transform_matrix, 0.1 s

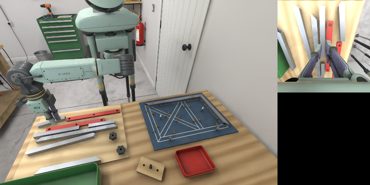R 599 -349 956, -1 1 -100, -100 7 1, 13. Base. Camera 1090 -77 1428, -75 21 -63, 28 96 -2
matrix: -0.075 -0.997 -0.005 0.599 -0.997 0.075 0.009 -0.349 -0.009 0.006 -1.000 0.956; gripper: 0.013
base: 0.000 0.000 0.000

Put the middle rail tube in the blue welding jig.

matrix: -0.074 -0.997 0.001 0.601 -0.997 0.074 0.001 -0.363 -0.001 -0.001 -1.000 0.944
